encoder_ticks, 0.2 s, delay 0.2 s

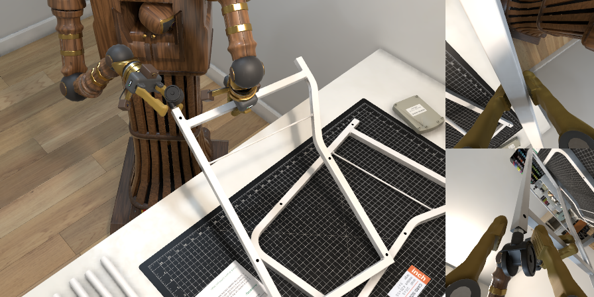R joints 23 3 136 129 5 58 164, 437 92 1010, 71 69 -11, -65 58 -49, 37. L joints 144 -7 -13 102 17 -69 104, 391 252 977, -40 -11 -91, -76 -52 39, 8. Torso joints 350. Camera 1299 252 1878, -65 -2 -76, -5 100 1
2306,2086,3592,3515,2108,2711,3919,37,3691,1965,1901,3203,2242,1260,3233,8,350

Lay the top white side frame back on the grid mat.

2265,2127,3600,3601,2111,2741,3921,46,3691,1965,1901,3200,2241,1256,3233,0,350
